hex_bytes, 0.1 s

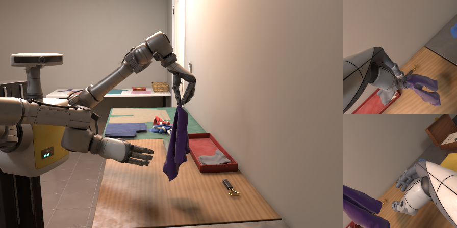R -89 351 1014, 71 37 60, 64 0 -77, 34, tips 14 26 134, 25 76 135, 7 76 135, -12 76 131. L 43 202 1172, -8 100 1, -99 -8 7, 0, tips 17 -41 136, 24 -52 135, 9 -53 136, -11 -51 131. Base. Camera 571, 0 21 98, 100 -1 0

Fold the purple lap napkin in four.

7FD80180B8288007F1AC38008008008008008008008008008008008007F98068008127F588AFFF800800800800800800800800800800800800800800800
